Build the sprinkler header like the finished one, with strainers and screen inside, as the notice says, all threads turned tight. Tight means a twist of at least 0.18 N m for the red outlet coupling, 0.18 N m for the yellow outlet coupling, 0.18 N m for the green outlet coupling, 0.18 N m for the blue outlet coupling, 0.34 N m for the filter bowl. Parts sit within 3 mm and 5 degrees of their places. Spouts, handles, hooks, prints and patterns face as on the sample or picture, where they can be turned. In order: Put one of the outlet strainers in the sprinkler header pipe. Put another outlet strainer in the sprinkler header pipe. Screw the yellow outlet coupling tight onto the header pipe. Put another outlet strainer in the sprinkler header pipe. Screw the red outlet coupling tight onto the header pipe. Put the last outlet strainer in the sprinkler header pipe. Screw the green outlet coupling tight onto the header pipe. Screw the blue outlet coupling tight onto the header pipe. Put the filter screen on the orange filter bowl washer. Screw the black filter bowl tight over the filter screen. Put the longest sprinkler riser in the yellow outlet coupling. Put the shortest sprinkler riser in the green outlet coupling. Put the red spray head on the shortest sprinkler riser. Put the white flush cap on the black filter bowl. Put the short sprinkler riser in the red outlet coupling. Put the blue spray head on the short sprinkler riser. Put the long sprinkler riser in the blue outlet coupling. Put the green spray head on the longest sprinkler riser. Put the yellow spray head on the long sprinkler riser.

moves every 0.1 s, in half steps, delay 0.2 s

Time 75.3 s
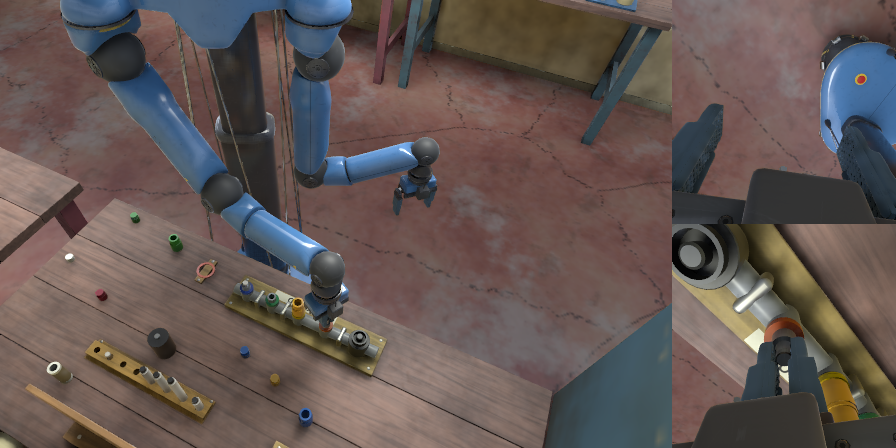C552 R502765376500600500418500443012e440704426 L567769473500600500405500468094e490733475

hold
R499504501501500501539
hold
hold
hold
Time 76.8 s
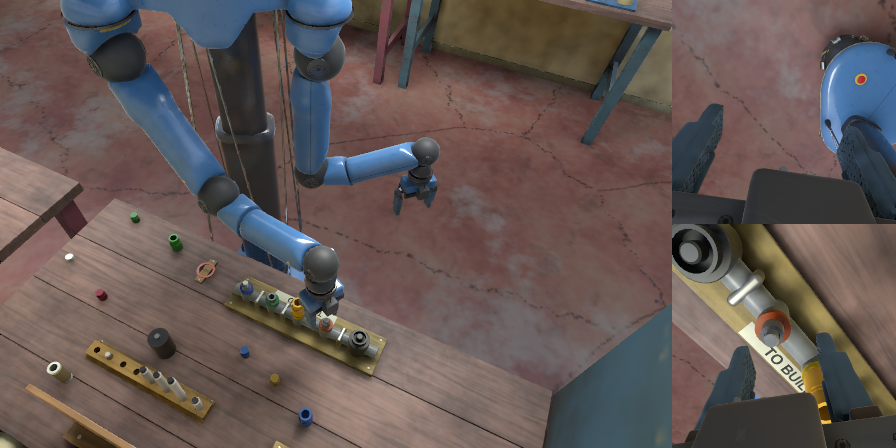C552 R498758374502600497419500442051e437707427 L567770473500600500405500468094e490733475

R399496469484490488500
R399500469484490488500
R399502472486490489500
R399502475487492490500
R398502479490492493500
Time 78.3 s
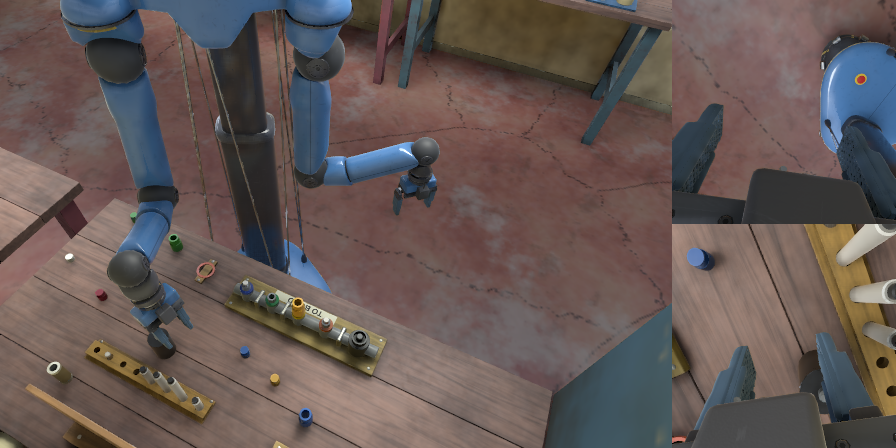C552 R412758362524595482438501421051e391731446 L567769473500600500405500468094e490733475

R394510506504490507500
R394510506504492507500
R393510505504492507500
R393510505503490508500
R394510506503490508500
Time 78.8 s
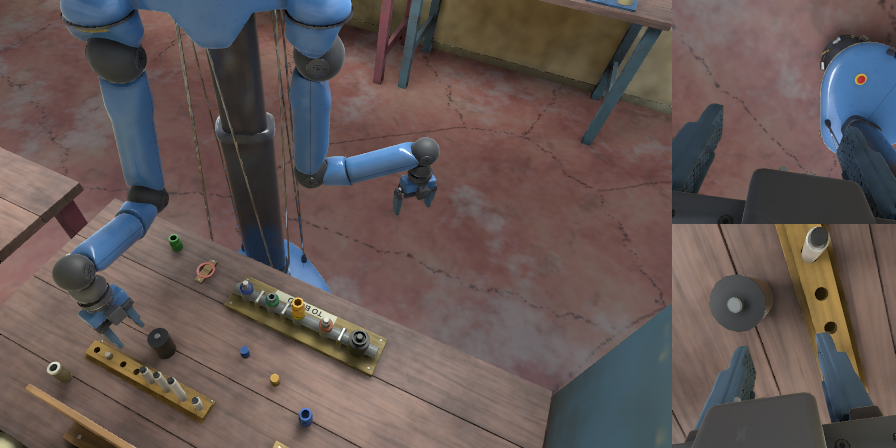C552 R380761364519597488446501416051e383730444 L567769473500600500405500468094e490733475

R394510506504492507500
R394510506504492507500
R393510505503490508500
R393510505503490508500
R393510505503490508500
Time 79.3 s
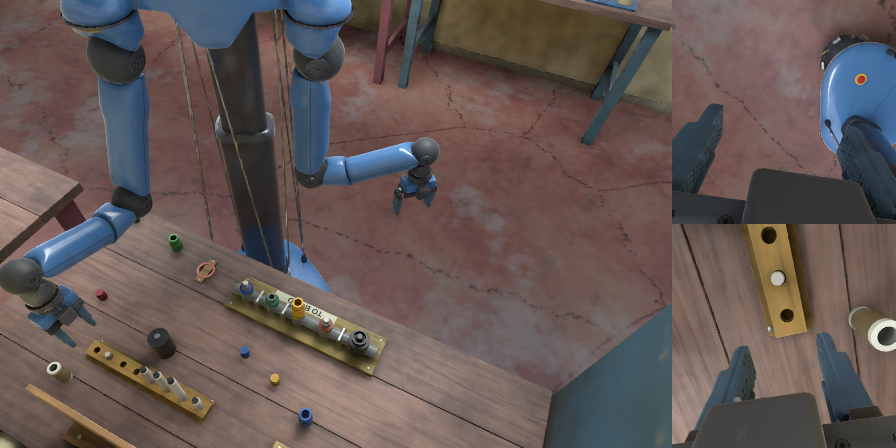C552 R353764365515599493454501411051e376728440 L567769473500600500405500468094e490733475

R394510506503490508500
R394510506503492508500
R393508505503492508500
R393508505503490508500
R393510505503490508500
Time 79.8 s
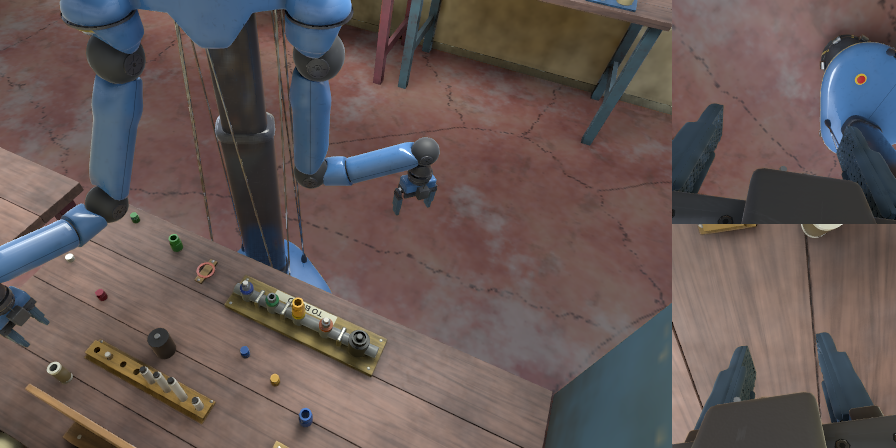C552 R323767367509600497462500408051e364723433 L567769473500600500405500468094e490733475

R394510503502492507500
R395508504500492508500
R407506504500492508500
R431504503502494507500
R458502501501496504500
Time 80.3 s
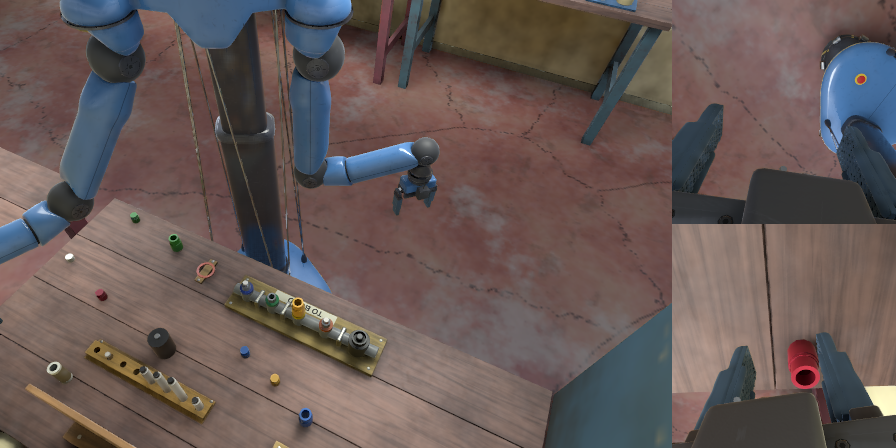C552 R291770368502600499471500404051e346711425 L567769473500600500405500468094e490733475

R483500500
hold
R501500499
R501500499
R500510497
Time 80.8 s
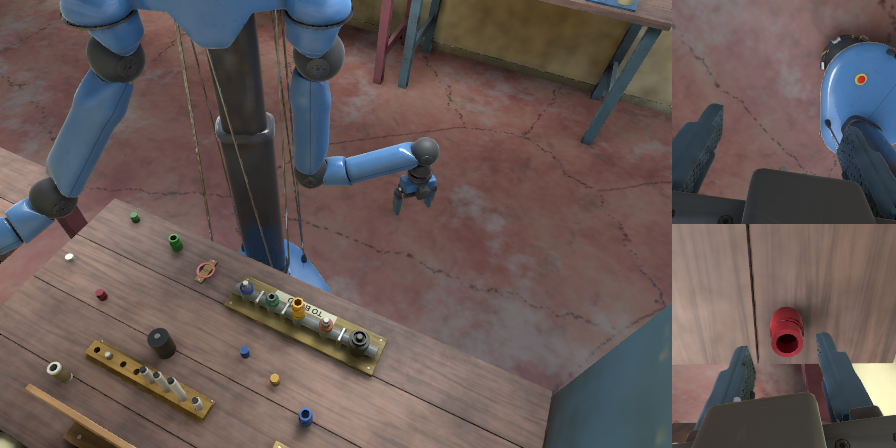C552 R285770368500600500473500404051e342708424 L567769473500600500405500468094e490733475

R500528497
R499542499
R499548499
R500542500
R500530500
